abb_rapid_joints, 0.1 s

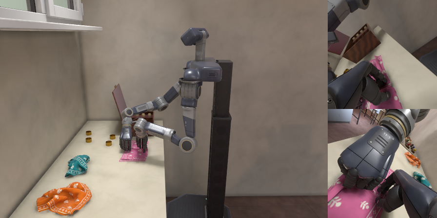R joints -4 50 -59 52 74 -64 -62, 467 129 815, 0 2 -100, -16 99 2, 13, tips 15 23 124, 21 51 126, 4 52 125, -13 48 122, -28 54 110. L joints 77 17 -87 100 52 -84 -66, 369 107 816, 1 -2 -100, -16 99 -2, 23, tips 14 -15 124, 21 -53 126, 4 -52 126, -13 -48 122, -28 -57 110. Torso joints 614. Base. Camera 63 1578 1542, 12 -95 -29, -99 -12 0
T_ROB_R: MoveAbsJ [-4.1,49.6,-58.6,52.0,73.6,-63.8,-62.0], vmax, fine, tool0;
T_ROB_R: g_MoveTo 12.9;
T_ROB_R: Set_thumb [14.9,23.4,124.0];
T_ROB_R: Set_index [21.4,50.9,125.8];
T_ROB_R: Set_middle [3.9,51.8,125.4];
T_ROB_R: Set_ring [-12.6,48.3,122.2];
T_ROB_R: Set_little [-27.9,54.4,109.6];
T_ROB_L: MoveAbsJ [76.8,17.1,-87.3,100.1,52.1,-84.5,-65.6], vmax, fine, tool0;
T_ROB_L: g_MoveTo 22.6;
T_ROB_L: Set_thumb [14.4,-14.7,124.3];
T_ROB_L: Set_index [21.3,-52.8,126.4];
T_ROB_L: Set_middle [3.9,-51.9,125.8];
T_ROB_L: Set_ring [-12.6,-47.9,122.0];
T_ROB_L: Set_little [-27.8,-57.4,109.7];
Set_torso [614.4];
Set_base [0.0,0.0,0.0];

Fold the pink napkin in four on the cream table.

T_ROB_R: MoveAbsJ [-4.1,49.6,-58.7,51.6,73.5,-63.9,-62.2], vmax, fine, tool0;
T_ROB_R: g_MoveTo 8.8;
T_ROB_R: Set_thumb [14.7,23.3,124.0];
T_ROB_R: Set_index [21.3,46.6,124.4];
T_ROB_R: Set_middle [3.9,46.8,125.4];
T_ROB_R: Set_ring [-12.6,47.4,122.1];
T_ROB_R: Set_little [-27.8,50.2,109.6];
T_ROB_L: MoveAbsJ [76.8,17.1,-87.3,99.6,51.8,-84.4,-65.8], vmax, fine, tool0;
T_ROB_L: g_MoveTo 14.9;
T_ROB_L: Set_thumb [15.4,-21.7,124.3];
T_ROB_L: Set_index [21.3,-48.8,125.4];
T_ROB_L: Set_middle [3.9,-50.9,125.8];
T_ROB_L: Set_ring [-12.5,-47.1,121.9];
T_ROB_L: Set_little [-27.8,-49.4,108.7];
Set_base [0.0,-0.1,0.0];
